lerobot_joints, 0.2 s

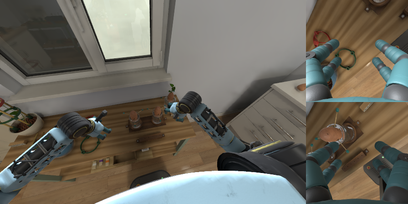R joints -1 33 -14 135 25 -100 170, 407 -224 247, 36 1 -93, -68 -68 -27, 60, tips 18 -38 131, 19 38 131, -19 38 131, -19 -38 131. L joints 23 50 -42 130 37 -89 92, 427 182 246, 37 -6 -93, -76 -59 -27, 60, tips 19 38 131, 19 -38 131, -19 -38 131, -19 38 131. Torso joints 833. Base. Camera 126 -20 767, 60 -17 -78, -27 -96 0
{"right_j1.pos": -1.2, "right_j2.pos": 33.4, "right_j3.pos": -14.0, "right_j4.pos": 134.5, "right_j5.pos": 24.7, "right_j6.pos": -100.4, "right_j7.pos": 169.8, "right_grip.pos": 53, "right_thumb_x.pos": 18.3, "right_thumb_y.pos": -38.1, "right_thumb_z.pos": 131.1, "right_index_x.pos": 18.6, "right_index_y.pos": 37.8, "right_index_z.pos": 131.3, "right_middle_x.pos": -18.6, "right_middle_y.pos": 37.8, "right_middle_z.pos": 131.0, "right_ring_x.pos": -18.6, "right_ring_y.pos": -37.8, "right_ring_z.pos": 131.1, "left_j1.pos": 22.8, "left_j2.pos": 50.5, "left_j3.pos": -41.9, "left_j4.pos": 130.0, "left_j5.pos": 37.4, "left_j6.pos": -88.6, "left_j7.pos": 91.7, "left_grip.pos": 54, "left_thumb_x.pos": 18.5, "left_thumb_y.pos": 38.4, "left_thumb_z.pos": 130.7, "left_index_x.pos": 18.6, "left_index_y.pos": -37.7, "left_index_z.pos": 131.0, "left_middle_x.pos": -18.6, "left_middle_y.pos": -37.8, "left_middle_z.pos": 131.0, "left_ring_x.pos": -18.6, "left_ring_y.pos": 37.8, "left_ring_z.pos": 131.1, "t1.pos": 832.8, "forward.pos": 0.0, "left.pos": 0.0, "turn_left.pos": 0.0}

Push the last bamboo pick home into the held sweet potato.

{"done": true}
